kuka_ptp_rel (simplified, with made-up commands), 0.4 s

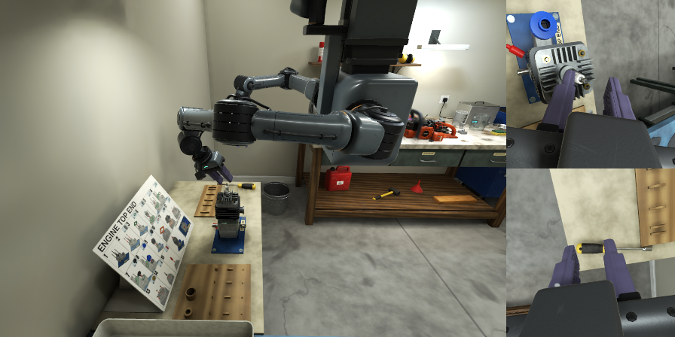R joints 98 74 -97 118 -80 13 46, 399 -326 301, -1 26 -97, 100 0 -1, 30. L joints 99 13 -108 78 -71 45 53, 446 6 294, -48 -29 -83, -87 31 40, 34. Torso joints 721. Base. Camera 326 835 772, 1 -89 -46, -100 -2 0

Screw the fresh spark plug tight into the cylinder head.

R: PTP_REL {A1 -0.23, A2 0.02, A3 -0.13, A4 0.01, A5 0.26, A6 -0.21, A7 -0.05}
L: PTP_REL {A1 6.44, A2 -1.01, A3 0.49, A4 14.68, A5 0.62, A6 -19.24, A7 49.03}
SET_torso({t1 2.0})
